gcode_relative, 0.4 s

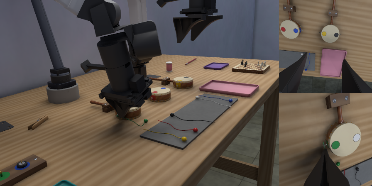R 299 -23 24, -3 30 -95, -8 95 30, 0. L 274 308 169, -1 -2 -100, 1 100 -2, 75. Camera 742 -414 256, -66 69 -30, 73 68 -6

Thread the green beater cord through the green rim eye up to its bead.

T1 G91 G1 X-7.3 Y-1.3 Z0.6 A0.5 B-0.4 C0.0 S0.0
